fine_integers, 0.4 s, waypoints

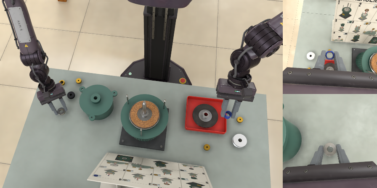R 452 -383 39, 41 29 -86, 58 -81 0, 35. L 472 295 319, 50 1 -86, 1 -100 0, 23. Base. Camera 842 75 1178, -42 -8 -90, -16 99 -2
45151,-38294,3865,-27531,-8815,-7414,3476,47205,29503,31940,-30292,-191,-8150,2275,0,0,0

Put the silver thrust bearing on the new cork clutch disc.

45166,-29860,15389,-28442,-6819,-7637,2321,47127,29562,31962,-30301,-198,-8167,1037,-5,-9,2
